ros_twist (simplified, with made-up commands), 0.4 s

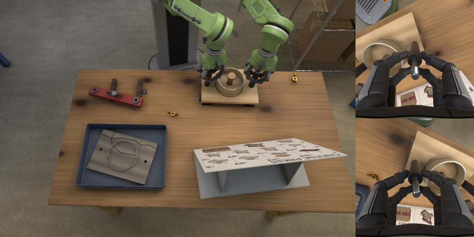R 530 5 957, 1 1 -100, -12 99 1, 20, tips 18 -17 147, 18 19 147, -18 6 143, -18 -7 143. L 578 177 956, 1 0 -100, 62 79 1, 20, tips 18 18 146, 18 -19 146, -18 -7 142, -18 6 142. Base. Camera 1066 -238 1790, -41 8 -91, 22 98 -2

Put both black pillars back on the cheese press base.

right_twist: {linear: {x: 0.000, y: 0.001, z: 0.045}, angular: {x: 0.00, y: 0.00, z: 0.00}}
right_gripper: {position: 0.030}
right_thumb: {thumb_x: 0.000, thumb_y: -0.017, thumb_z: 0.001}
right_index: {index_x: 0.000, index_y: 0.017, index_z: 0.001}
right_middle: {middle_x: 0.000, middle_y: 0.022, middle_z: 0.004}
right_ring: {ring_x: 0.000, ring_y: -0.022, ring_z: 0.004}
left_twist: {linear: {x: 0.001, y: 0.001, z: 0.043}, angular: {x: 0.00, y: 0.00, z: 0.00}}
left_gripper: {position: 0.030}
left_thumb: {thumb_x: 0.000, thumb_y: 0.018, thumb_z: 0.001}
left_index: {index_x: 0.000, index_y: -0.016, index_z: 0.001}
left_middle: {middle_x: 0.000, middle_y: -0.022, middle_z: 0.004}
left_ring: {ring_x: 0.000, ring_y: 0.022, ring_z: 0.004}
cmd_vel: {linear: {x: 0.000, y: 0.000}, angular: {z: 0.000}}
